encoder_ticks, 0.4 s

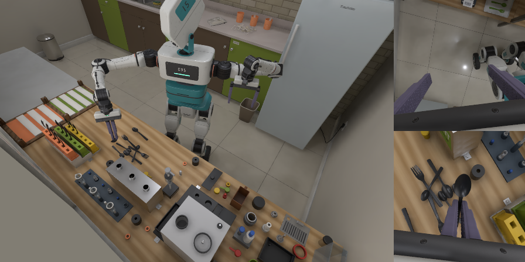R joints 83 61 -82 99 84 -72 9, 544 -294 120, 30 17 -94, 49 -87 0, 8. L joints 87 105 -47 138 123 -114 41, 199 379 264, 0 0 -100, 0 -100 0, 128. Torso joints 327. Base. Camera 1148 314 1016, -65 -13 -75, -24 97 4
2992,2744,1111,3174,3001,1228,2145,8,3037,3239,1511,3623,3443,746,2520,128,327,0,0,2048

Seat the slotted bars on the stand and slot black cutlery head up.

2909,2949,1150,3298,2780,1497,2415,0,3037,3238,1512,3623,3442,745,2521,128,327,0,0,2048
